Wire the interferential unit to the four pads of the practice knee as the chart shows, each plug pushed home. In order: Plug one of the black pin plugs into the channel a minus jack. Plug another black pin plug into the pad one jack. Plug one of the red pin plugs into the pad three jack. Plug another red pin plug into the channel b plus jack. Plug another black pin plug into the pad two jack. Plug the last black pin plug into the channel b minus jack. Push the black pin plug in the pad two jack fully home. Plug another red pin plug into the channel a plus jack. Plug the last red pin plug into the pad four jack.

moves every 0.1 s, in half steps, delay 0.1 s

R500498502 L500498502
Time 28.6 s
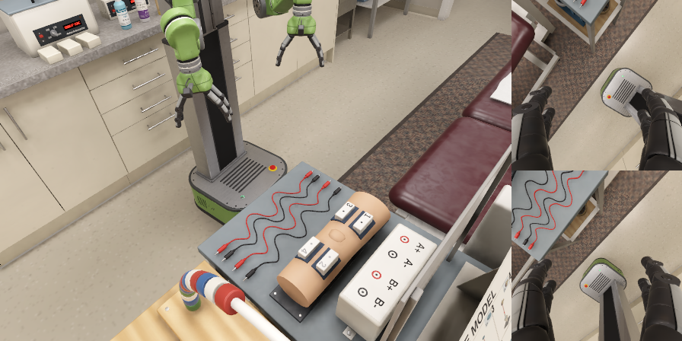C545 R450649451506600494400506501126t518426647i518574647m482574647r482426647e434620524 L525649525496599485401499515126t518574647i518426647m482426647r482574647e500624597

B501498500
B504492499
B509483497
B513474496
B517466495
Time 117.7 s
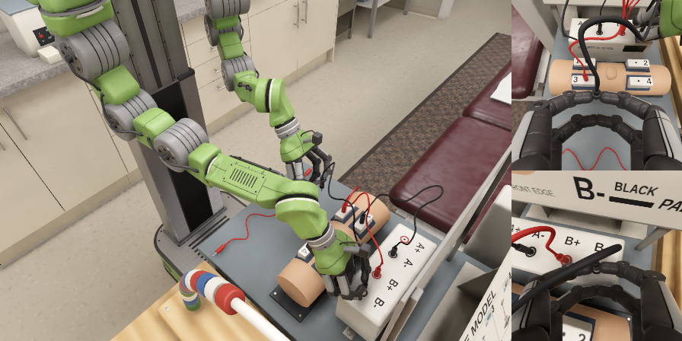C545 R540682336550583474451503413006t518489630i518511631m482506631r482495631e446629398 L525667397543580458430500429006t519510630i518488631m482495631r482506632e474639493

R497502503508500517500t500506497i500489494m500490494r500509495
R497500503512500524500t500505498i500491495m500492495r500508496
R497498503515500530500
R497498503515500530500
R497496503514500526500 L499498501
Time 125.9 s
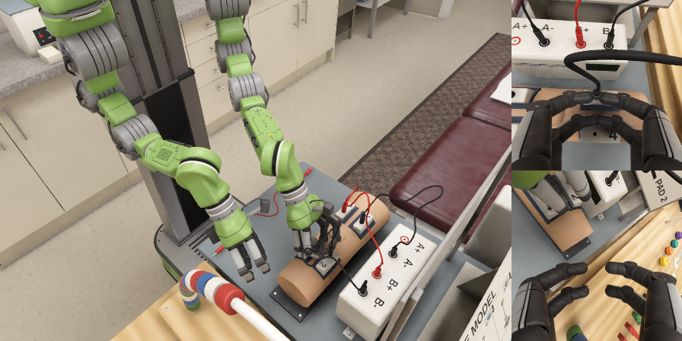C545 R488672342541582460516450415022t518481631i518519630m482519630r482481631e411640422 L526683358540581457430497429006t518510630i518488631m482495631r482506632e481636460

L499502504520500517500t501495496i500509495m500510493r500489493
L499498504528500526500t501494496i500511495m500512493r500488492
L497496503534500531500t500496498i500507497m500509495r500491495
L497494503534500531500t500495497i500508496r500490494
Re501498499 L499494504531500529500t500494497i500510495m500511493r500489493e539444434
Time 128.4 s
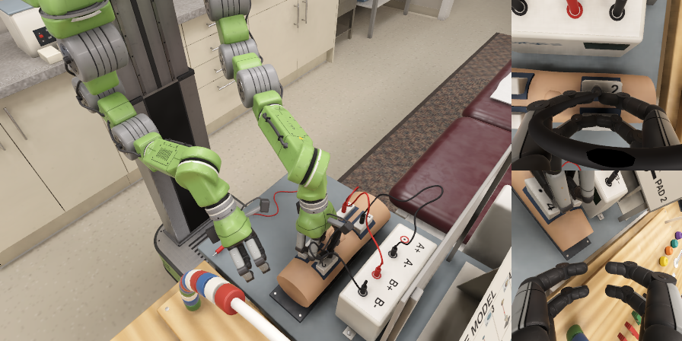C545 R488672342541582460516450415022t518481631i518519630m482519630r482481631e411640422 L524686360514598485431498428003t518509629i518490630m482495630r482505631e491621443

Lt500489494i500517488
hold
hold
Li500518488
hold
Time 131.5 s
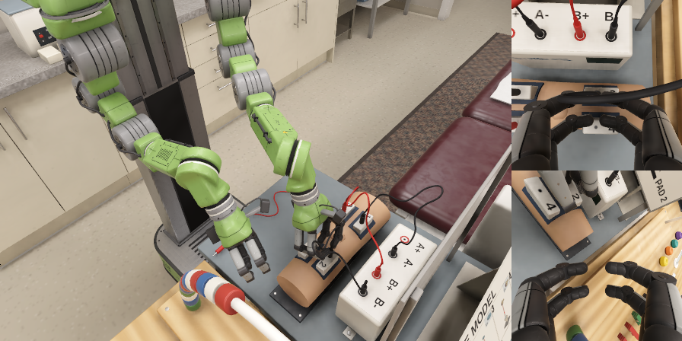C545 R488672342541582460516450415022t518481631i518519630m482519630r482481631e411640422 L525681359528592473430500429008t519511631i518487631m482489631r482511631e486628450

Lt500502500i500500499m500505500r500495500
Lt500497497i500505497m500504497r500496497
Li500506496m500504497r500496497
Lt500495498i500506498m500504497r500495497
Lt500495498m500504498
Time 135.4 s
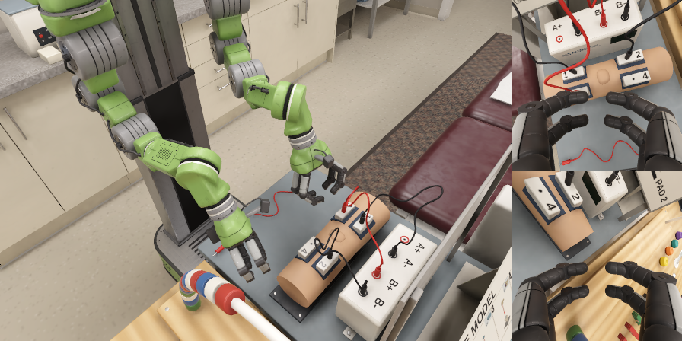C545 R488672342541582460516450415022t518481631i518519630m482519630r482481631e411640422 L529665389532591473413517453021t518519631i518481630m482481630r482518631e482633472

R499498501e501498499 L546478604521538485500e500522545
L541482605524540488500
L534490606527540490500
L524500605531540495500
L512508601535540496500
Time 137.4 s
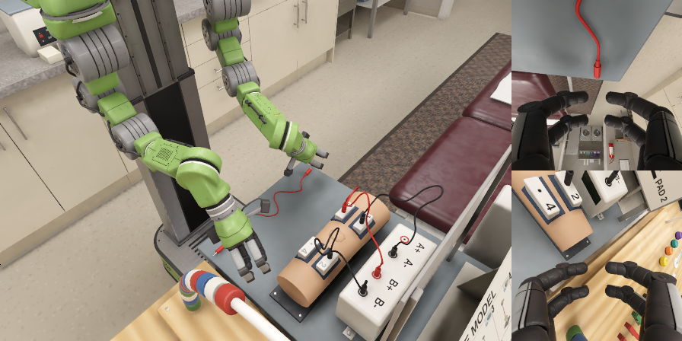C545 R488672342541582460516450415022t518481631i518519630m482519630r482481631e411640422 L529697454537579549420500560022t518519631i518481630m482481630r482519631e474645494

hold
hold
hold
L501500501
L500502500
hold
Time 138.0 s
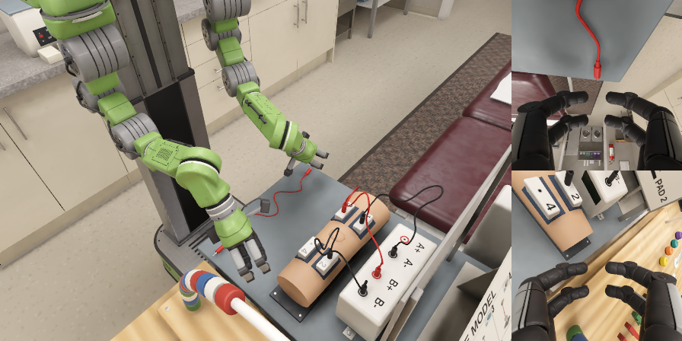C545 R488672342541582460516450415022t518481631i518519630m482519630r482481631e411640422 L529697454537579549420500560022t518519631i518481630m482481630r482519631e474645494

L499500501
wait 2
Re499486501 L496510499510502493500e503494486
L494522494519502485500
L493528493521502482500
L494530494523502483500
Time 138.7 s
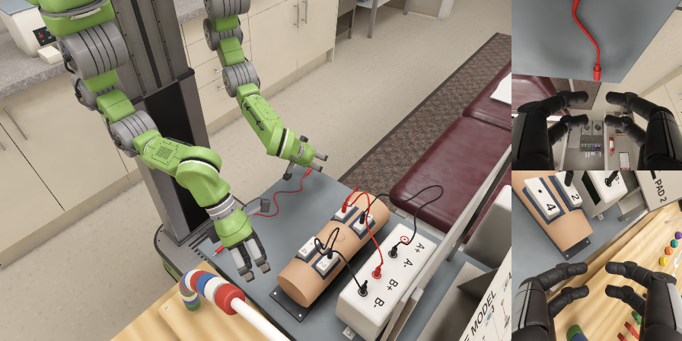C545 R488672342541582460515450415022t518481631i518519630m482519630r482481631e411638422 L528699454541574554420500560022t518519631i518481630m482481630r482519631e475644491

L497528497523502483500
L497530500519502485500
L500526503513502487500
L503518506507502493500
L503510506
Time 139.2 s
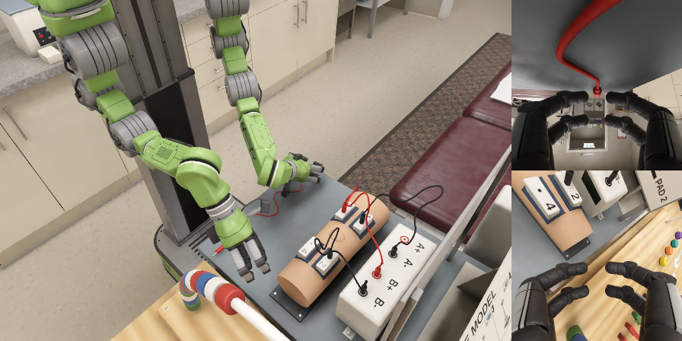C545 R488672342541582460516450415022t518481631i518519630m482519630r482481631e411638422 L528706453551556566421500561022t518519631i518481630m482481630r482519631e476647483

L500502506500500500500
hold
L499500501t500497500i500502500m500503500r500497500
Lt500495500i500505500m500505500r500495500
Lr500495500
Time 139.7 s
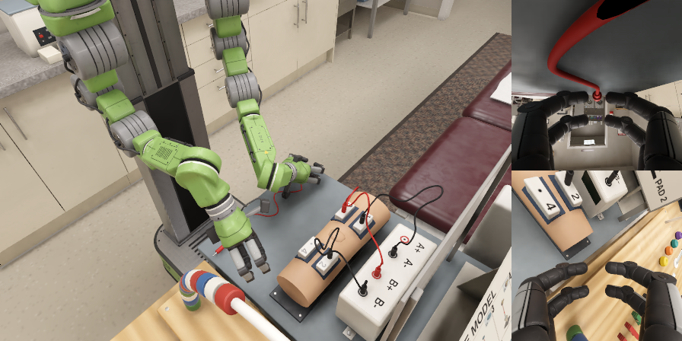C545 R488672342541582460516450415022t518481631i518519630m482519630r482481631e411638422 L528708454552554566421500562021t518518630i518482630m482481630r482519631e476648482

Lt500496500i500505500m500505500r500495500
Li500505500m500505500r500495500
Lt500498500m500505500r500495500
Lt500502500i500500501m500505500r500495500
Li500499500m500505500r500495500
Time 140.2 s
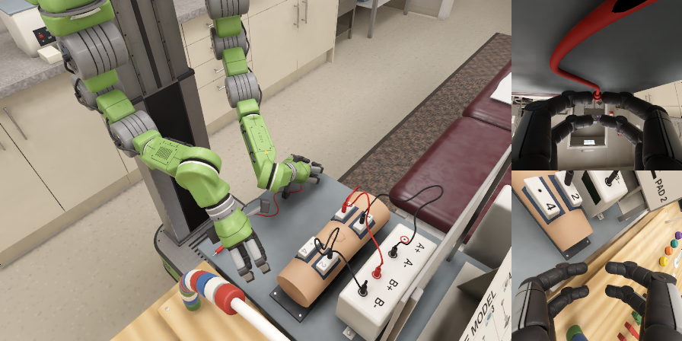C545 R488672342541582460516450415022t518481631i518519630m482519630r482481631e411638422 L528708454552555566421500562009t518513631i518488631m482489630r482511631e476648482

Lm500505500r500495500
Lt500499500i500501500m500501500r500499499
Lt500495498i500507497m500505496r500494496
Lt500491496i500513493m500511492r500489492
Lt500491495i500514492m500512492r500488492
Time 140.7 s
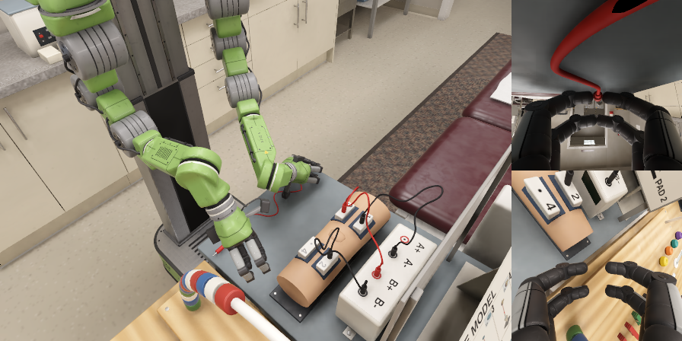C545 R488672342541582460516450415022t518481631i518519630m482519630r482481631e411638422 L528708454552555566421500562009t518513630i518488630m482493630r482507630e476648482

Lt500495497i500508496m500507496r500493496
Lt500496498i500506497m500504498r500495497
hold
hold
R483502520503494511500e500508503 L503482500490500510500r500495497
R466504539504488524500e496510507 L506462497477502520500
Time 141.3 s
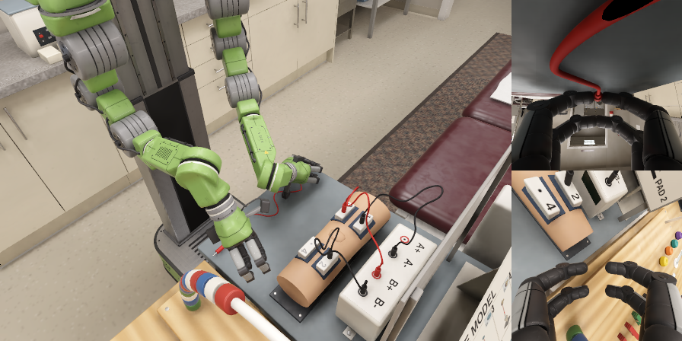C545 R487672343539583461518451415022t518481631i518519630m482519630r482481631e410639422 L529707454550557565421500562007t518512630i518489630m482494629r482506629e476647484

R456508555502484534500e493508513 L509458494469504525500i500507497m500506497r500494497
R451510562502482540500e494502514 L510468490467504527500t500494497i500509495m500507496r500493495
R448514562504482544500e496500513 L513476487467504529500t500496498i500507497m500506498r500494497
R450516557504482544500e494502511 L514480486467504529500i500506497m500505498r500495497
R451520556502482545500e496502510 L514484486467506529500
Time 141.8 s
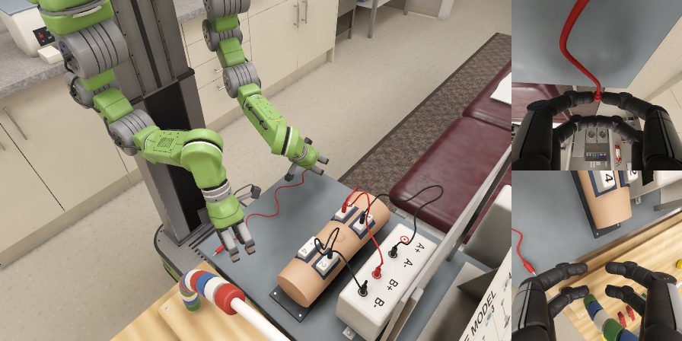C545 R475675356518593466543462418022t518481631i518519630m482519630r482481631e408640425 L531700451536582545424499564007t518512630i518489630m482494629r482506630e475644492

R453524557502482545500 L514488486466506528500
R453524557501484544500 L514490486464506529500
R454530556500484545500 L513492487466506531500
R458536552497486545500 L513494487466506531500
R463544548494488545500 L514496486469504528500
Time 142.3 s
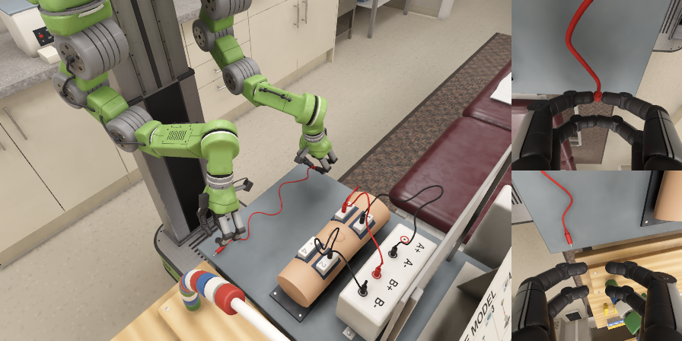C545 R462682371486593466566484427022t518481631i518519630m482519630r482481631e406639429 L534698446513598515428499569007t518512630i518489630m482494629r482506630e476643495

R468554539491490542500 L509498492480502517500
R478556529488492537500 L503498497
R487550518487496527500
R494540508489498517500
R499524504494498508500
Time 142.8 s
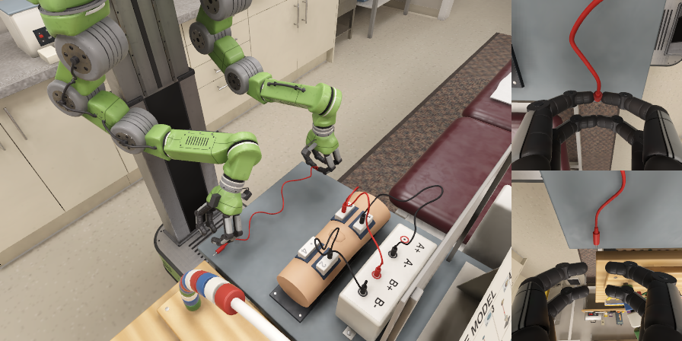C545 R456695378460581456574499432022t518481631i518519630m482519630r482481631e407641430 L535698444503600503429500570007t518512630i518489630m482494629r482506630e478642495

hold
hold
L499498501499500501500
hold
hold
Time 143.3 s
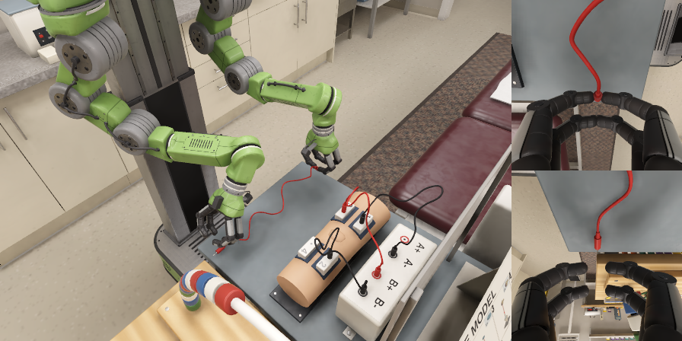C545 R456697378459579455574500433022t518481631i518519630m482519630r482481631e408643429 L535697444502600503429500570007t518512630i518489630m482494629r482506630e478642495

hold
hold
R499500499
R497502497
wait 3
R503510506490502507500
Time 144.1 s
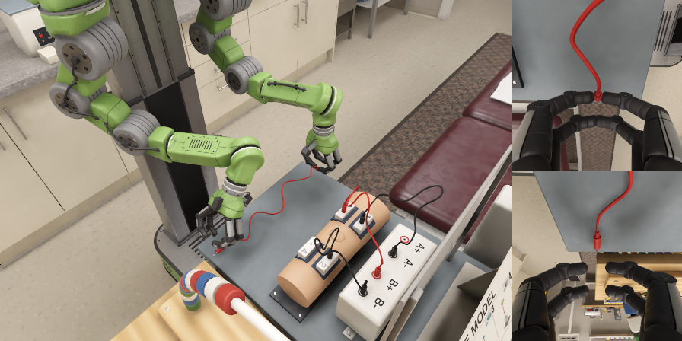C545 R456697378459579455574500433022t518481631i518519630m482519630r482481631e408643429 L535697444502600503429500570007t518512630i518489630m482494629r482506630e478642495

R506522509481502515500
R507528507479502518500
R507528507480502520500
R503530506481502518500
R500530503481502515500
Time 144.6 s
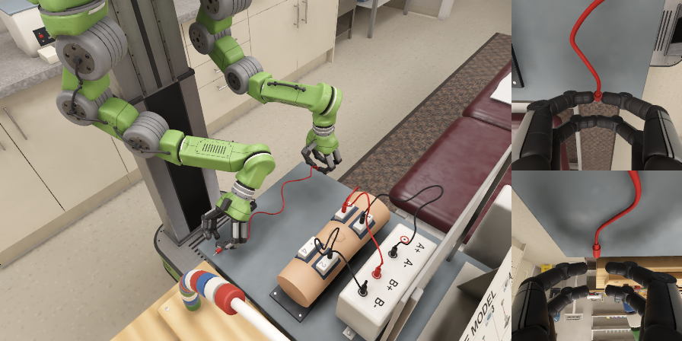C545 R457702379448566445573500432022t518481631i518519630m482519630r482481631e415645429 L535697444502600503429500570007t518512630i518489630m482494629r482506630e478642495

R496526499486502511500
R494518497490500507500
R496510499
hold
hold
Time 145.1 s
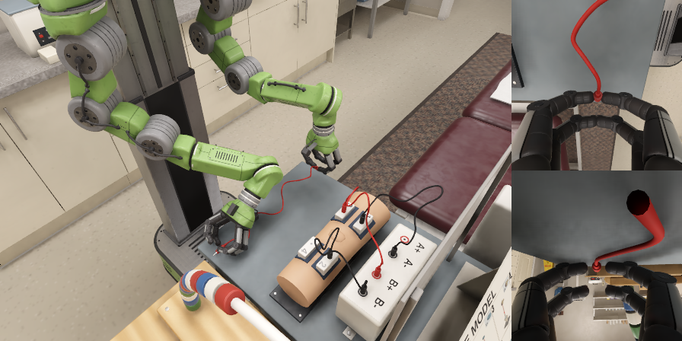C545 R456708378442554439572500431022t518481630i518519630m482519630r482481631e421647428 L535697444502600503429500570007t518512630i518489630m482494629r482506630e478642495

Rt500503500i500498500m500497500r500503500
Rt500505500i500495500m500495500r500505500
Rr500505500
Rt500504500i500495500m500495500r500505500
Ri500495500m500495500r500505500
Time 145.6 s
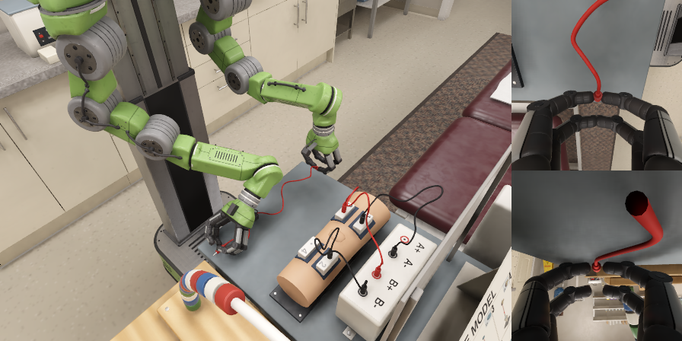C545 R456708378442554439572499431014t518486630i518515630m482515630r482485631e421647428 L535697444502600503429500570007t518512630i518489630m482494629r482506630e478642495

Rt500502500m500495500r500505500
Rt500503500i500495500m500495500r500505500
Rt500498500i500501500m500495500r500505500
Rm500495500r500505500
Rt500499500i500499500m500498500r500502500
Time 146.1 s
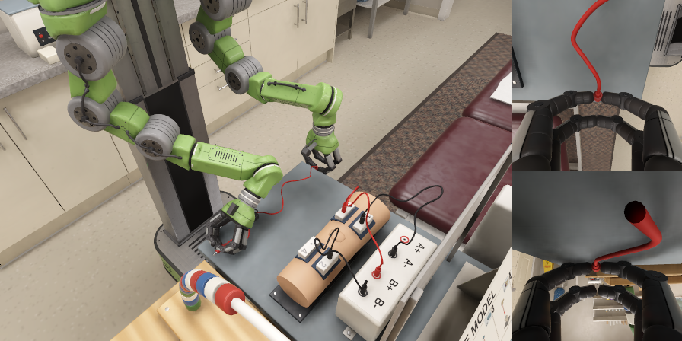C545 R457708378442555439572499431010t518487630i518512631m482508631r482492631e421647428 L535697444502600502429500570007t518512630i518489630m482494629r482506630e478642495

R497500500t500505498i500493497m500496496r500505496
Rt500509496i500487494m500490493r500510492
Rt500511494i500484491m500486490r500514490
Rt500507497i500490495m500492495r500509495
Rt500504498i500494497m500496498r500505498
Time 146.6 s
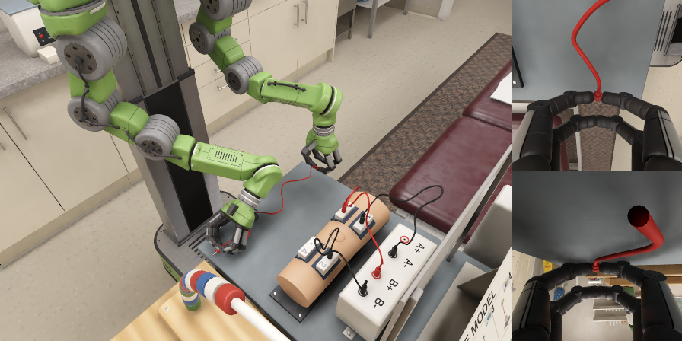C545 R456708378442555439572499431007t518488630i518511630m482506629r482494629e421647428 L535697444502600503429500570007t518512630i518489630m482494629r482506630e478642495

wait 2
R503472497506502489500r500505497 L504478487492486494500
R509446492512506475500 L510458476483470489500e494500506
R516432487512510463500i500493496m500495497 L513446468478462486500
R520436483510514459500t500505497i500491495m500493496r500507495 L514448466476460487500i500507496m500505497r500494496
R527442482509516458500t500504498i500493497m500495498r500505497 L519446462476460487500
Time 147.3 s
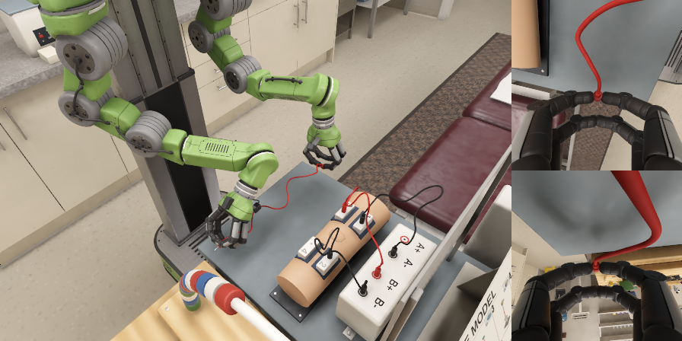C545 R459698377452569446568491427007t518488630i518511630m482506629r482494630e416644428 L538689438511599492416513553007t518512630i518489630m482494629r482506630e477642496

R528448480508516456500 L522448462476460490500t500495497i500509495m500507496r500492495
R530452482505518456500 L526448458475460491500t500494496i500510494m500508495r500491494
R527454482503518455500 L530450456473458493500t500493496i500512493m500510494r500489493
R528458483503518455500 L534450452472458494500t500492495i500513492m500511493r500488492
R528460483505520456500e490508498 L539454448472460497500t500491495i500515491m500512492r500487492e510494490
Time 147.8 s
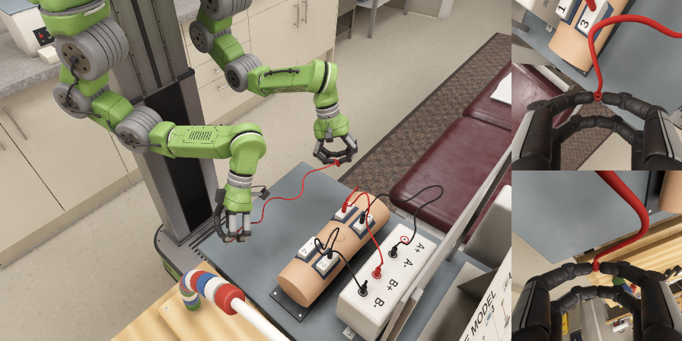C545 R468685372476587457548471417007t518488630i518511630m482506629r482494630e412639428 L546676427524594477405528514007t518512630i518490630m482495629r482506629e478640494

R531462483505520456500 L549458441470462501500
R534464486505522456500 L559466437470464507500t500490495m500513492r500486492
R538466488506522458500 L569472433469470514500
R538470490509524458500i500493496m500495497 L571482430467476518500
R541472493510524459500 L571486427470480518500
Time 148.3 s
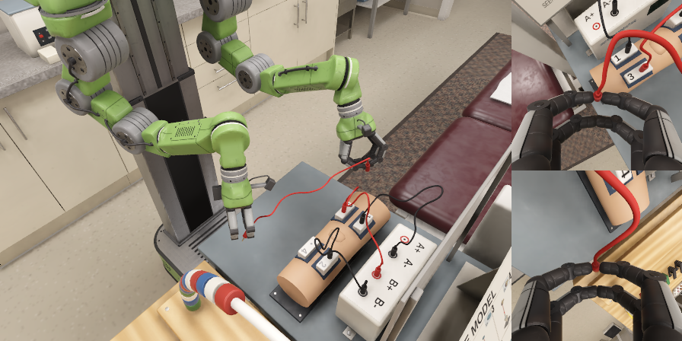C545 R478676368504593463517463409007t518488630i518511630m482506629r482494630e410639427 L561667410528588461405520476006t518512630i518489630m482494629r482505629e488636485

R545474495510526459500 L567490423473482515500
R547476496512526461500 L555492416476484512500
R548478498513528462500 L543496410482488510500
R551480501513528462500t500506497i500491495m500493496r500507495 L524506404489494506500
R554482503515530463500t500505497i500493496m500495497r500506496 L507516404
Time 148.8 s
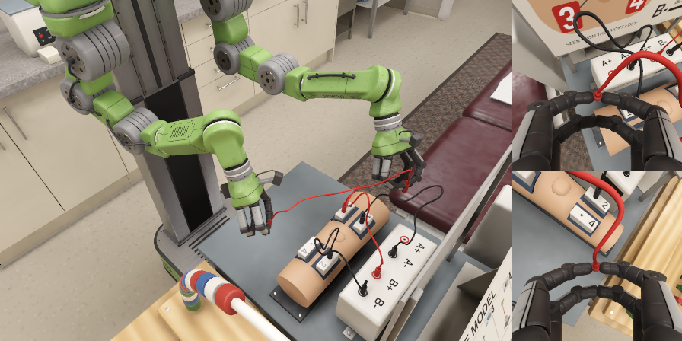C545 R491670367529591469482474405007t518488630i518511630m482506629r482494630e411639425 L576665387523582448408501461006t518512630i518489630m482494629r482505630e504630472

R555486505516530465500i500491495m500493496r500507496 L492530418
R555488508517528466500t500506496i500490494m500492495r500508495 L487538435
R548492509516524470500t500507496i500488493m500491494r500510494 L483542457
R540494509513520476500t500508495i500487492m500489493r500511492 L485536473
R523496506507512487500t500509495i500485491m500488493r500513492 L487522487
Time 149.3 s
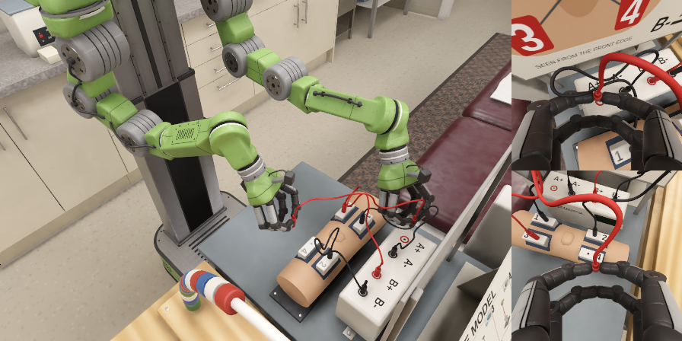C545 R506667368547584472454496411006t518488630i518511630m482506629r482495629e414639424 L574674369523582447408500460006t518512630i518489630m482494629r482505630e509627460

Rt500508495i500487492m500490494r500510493 Lt500491495i500514492m500512493r500488493
R500498503500500497500t500505498i500492496m500494498r500506497 Lt500494497i500510495m500508496r500492496
Rt500504498i500494497m500496498r500504498 Lt500495498i500508497m500506498r500494497
Li500508496
Lm500507497
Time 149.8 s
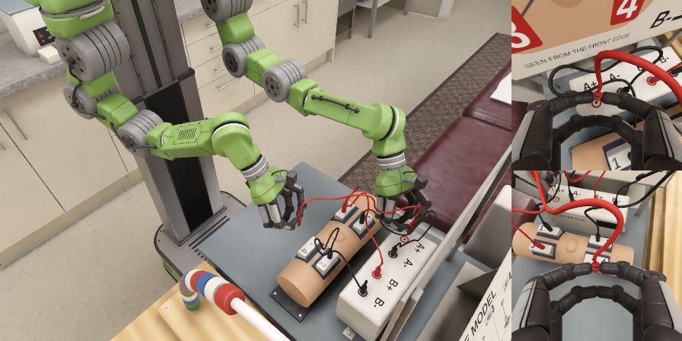C545 R508667369549583472451500413007t518488630i518511630m482506629r482494630e414639424 L573676368523582447408500460007t518512631i518489631m482494630r482505630e508628459

Rr500505497 L499500501i500509496r500493496
hold
L497510506501500499500
L497518508504500499500
L497522508
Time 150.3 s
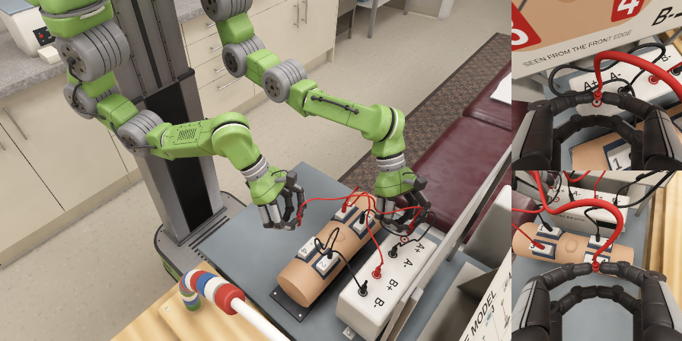C545 R508667369549583472451500413007t518488630i518511630m482506629r482494630e414639424 L573677369523582448408501460007t518512631i518489631m482494630r482505630e508628459

L499516504
L497512503
L499508501
L499508501
L499508501
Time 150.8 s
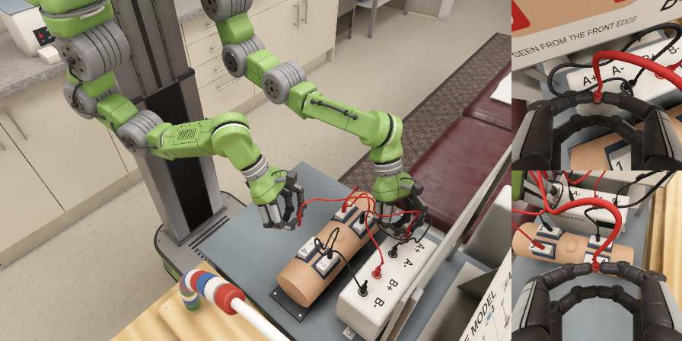C545 R508667369549583472451500413007t518488630i518511630m482506629r482494630e414639424 L573681369523583449408501461007t518512631i518489631m482494630r482505630e508630460

L499508501
L497508503503500500500
L497506503510500504500t500494497i500510495m500508496
L497504503520500509500t500493496i500511494m500509495r500491494
L497502503530500513500t500492495i500513493m500511494r500489493
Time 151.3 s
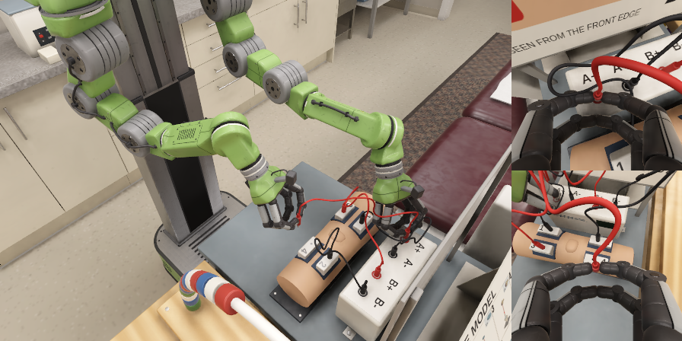C545 R508667369549583472451500413007t518488630i518511630m482506629r482494630e414639424 L573683369521586454408501461006t518512631i518489631m482494630r482505630e510627457

L497500503537500517500t500491495i500514492m500512493r500488492
L497498503538500519500t500490494i500516491m500513492r500486491
L497492506534500514500t500493496i500511494m500509495r500491494
L496494507521500507500t500494497i500509495m500507496r500493496
L496496507508500503500
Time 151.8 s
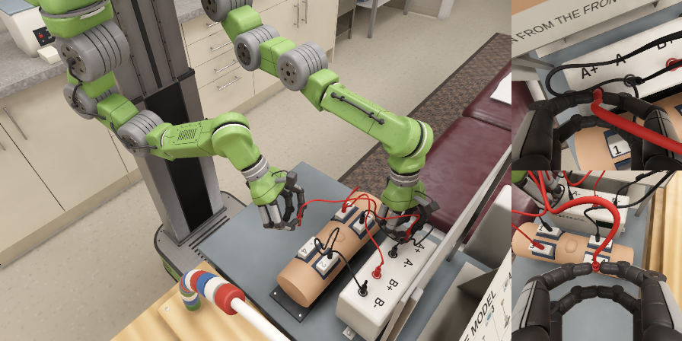C545 R508667368549583472451500413007t518488630i518511630m482506629r482494630e414639424 L573682370509597479408501461006t518512631i518489631m482495630r482505630e518610444

R497498503 Lr500492495
L497498503i500509496r500493496
hold
hold
L499500501499500499500i500510495m500508496r500491495
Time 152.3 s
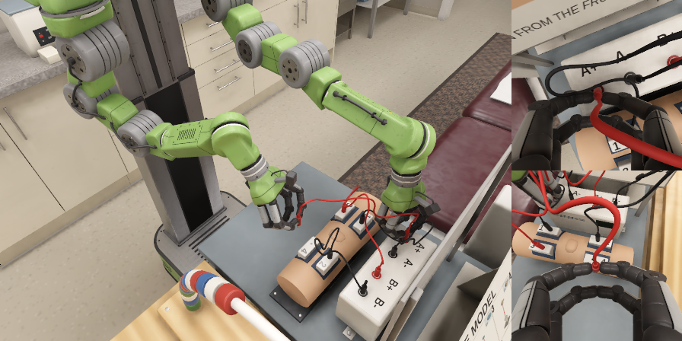C545 R508667369549583472451500413007t518488630i518511630m482506629r482494630e414639424 L573682371509598481408501461006t518512631i518489631m482494630r482506630e519607442

L497502503494500497500t500492496i500513493m500511494r500489493
L496504504t500491495i500515492m500512493r500487492
L496508504t500489494i500517490m500515491r500485490
L497510503t500487492i500519488m500517489r500483488
L496514504t500486491i500522486m500519487r500481486
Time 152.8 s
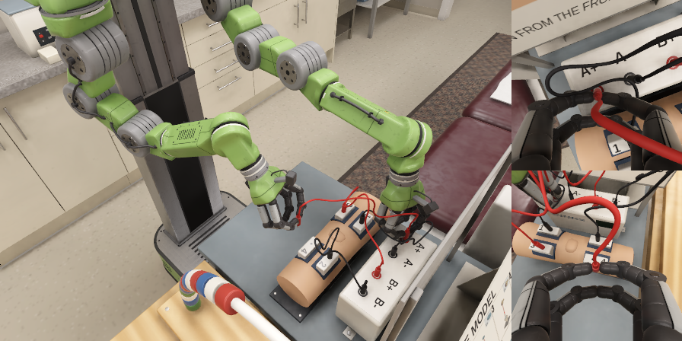C545 R508667369549583472451500413007t518488630i518511630m482506629r482494630e414639424 L572683371510597478408501461006t518511630i518489631m482495630r482505630e518610444

L496518504t501484490i500524484m500521485r500479484
L496522507t501483488i500526481m500522482r500477481
L496526507r500477482
L496528507
Lt499483489
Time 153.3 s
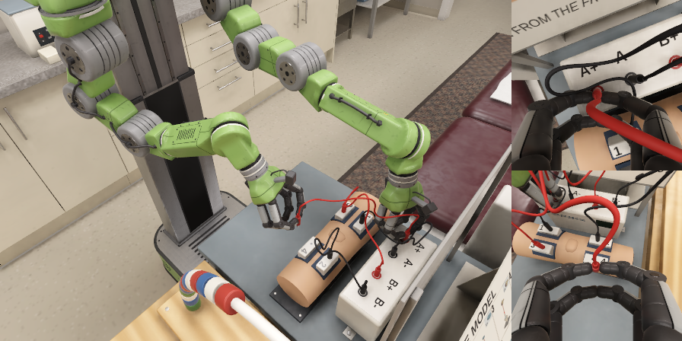C545 R508667369549582472451500413007t518488630i518511630m482506629r482494630e414639424 L572685371511597477408501461006t519511630i518489631m482495630r482505630e518611444

hold
hold
hold
L496510504
L497504503e500502497
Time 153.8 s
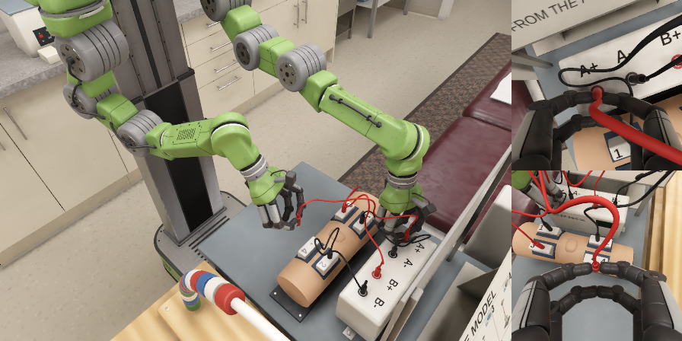C545 R508667369549583472451500413007t518488630i518511630m482506629r482494630e415639424 L572685371511597477408501461006t518511630i518489631m482495630r482505630e518611444

Re501500499 L497498503e501508496
L497494503e500506500
L497494503e500500500
Lt501485490i500524484m500520485r500479485e501498499
Lt501488493i500519489m500515490r500484490
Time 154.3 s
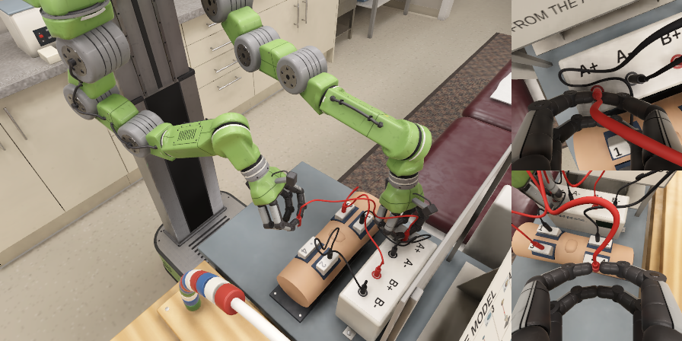C545 R508667368549583472451500413007t518488630i518511630m482506629r482494630e414639424 L572685371510597479408501461006t518511631i518489631m482495630r482505630e518612444

Lt500492495i500514492m500511494r500488493
hold
hold
L496496501
L496494501
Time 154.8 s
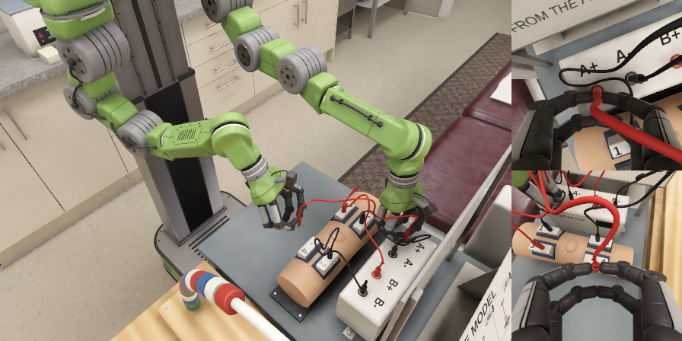C545 R508667369549583472451500413007t518488630i518511630m482506629r482494630e414639424 L572684371510597479408501461006t518511631i518489632m482495630r482505631e518612444

Lt500491494i500516490m500513492r500487491
Lt500489493i500518489m500515491r500484490
Lt500487492i500520487m500517489r500482488
Lt501486491i500522485m500519487r500480486
L497498503t501488491i500520486m500516488r500483487
L497502503t500496495i500510492m500505494r500494494
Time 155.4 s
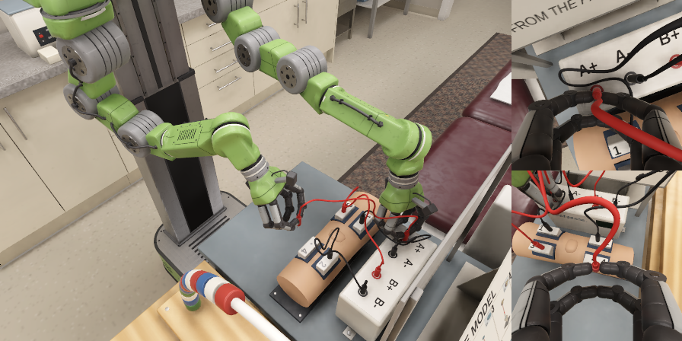C545 R508667369549583472451500413007t518488630i518511630m482506629r482494630e414639424 L572684371510597479408501461006t518510631i518489632m482495630r482505631e518612444

L497504503t500504499i500498497m500492499r500507499
Lt500507501i500494499m500488501r500512501
Lt500508501i500492500r500512501
Lt500505500
L498486510t500501499i500497500
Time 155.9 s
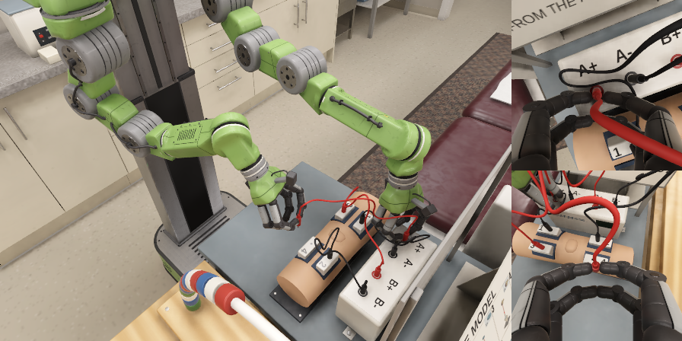C545 R508667369549583472451500413007t518488630i518511630m482506629r482494630e414639424 L572685371510597478408501461016t519516631i518485630m482486630r482514630e518612444

L500464520i500500499
Ri499494497 L507442535i500501500
Ri499494497 L514428551
Ri499494497 L525424562t500501500i500499500m500498500r500501500
Ri499494497 L532430570500502500500i500499500
